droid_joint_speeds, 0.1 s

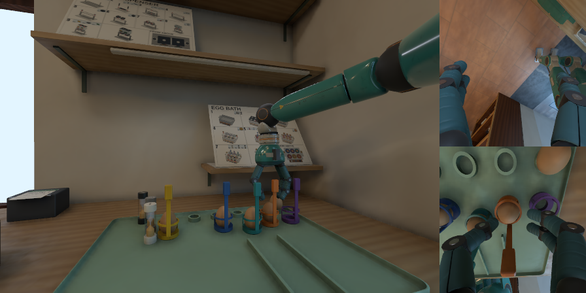R joints 73 100 -66 83 -75 81 -56, 433 -558 89, -5 2 -100, -53 -85 1, 41, tips 0 -30 145, 12 29 146, -12 28 146. L joints 124 136 -86 127 -69 105 -71, 246 470 242, 0 0 -100, 0 -100 0, 126, tips 0 75 145, 12 -74 147, -12 -74 147. Torso joints 439. Base. Head -46 0. Camera 167 -65 230, 70 -72 0, -72 -70 0

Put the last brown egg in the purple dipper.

[-0.05, -0.03, -0.01, 0.08, -0.03, -0.09, 0.08, 0.67, 0.000, 0.000, 0.000, 0.000, 0.000, 0.000, 0.000, 0.000, 0.000, 0.00, 0.01, 0.00, 0.00, 0.00, 0.00, 0.00, 0.00, 0.000, 0.000, 0.000, 0.000, 0.000, 0.000, 0.000, 0.000, 0.000, 0.000, 0.000, 0.000, 0.00, 0.00, 0.00]
